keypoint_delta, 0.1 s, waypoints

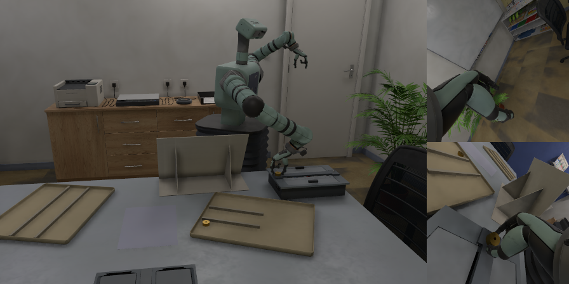R 301 650 1526, 0 100 0, -99 0 12, 16, tips 13 21 103, 13 63 105, 6 37 60. L 555 252 2308, 0 100 0, -92 0 39, 34, tips 12 -7 105, 12 -72 105, 5 -37 62. Base. Camera 742, 0 31 95, 100 0 0

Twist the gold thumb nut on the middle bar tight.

R498499501490501507511501493t501508499i501492499m500500500 L501500500495501502503501499t500501500i500499500m500500500 B500500500
